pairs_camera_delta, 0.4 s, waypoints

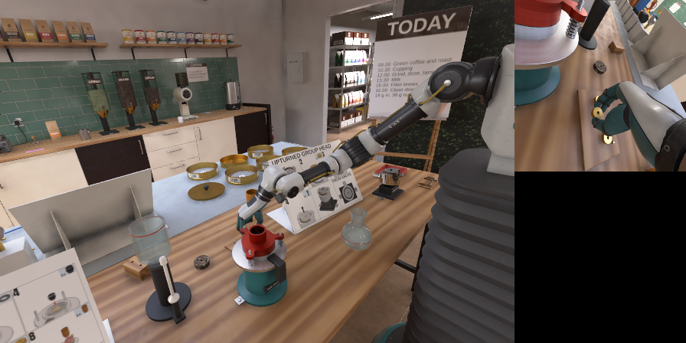R -19 222 861, 8 92 38, -97 16 -20, 17, tips 15 32 124, 23 65 125, 6 63 125, -10 40 61, -21 40 55. Base. Camera 1380, -7 -92 -37

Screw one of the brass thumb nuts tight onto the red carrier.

position x=-17 y=-99 z=-108 rotation rx=-1.7 ry=-16.5 rz=-6.6 grip=-15 thumb thumb_x=+1 thumb_y=+10 thumb_z=-3 index index_x=+0 index_y=-5 index_z=-1 middle middle_x=+0 middle_y=-4 middle_z=-1 ring ring_x=+0 ring_y=+1 ring_z=-4 little little_x=+0 little_y=+1 little_z=-4 | base forward=+0 left=+0 turn_left=+0.0
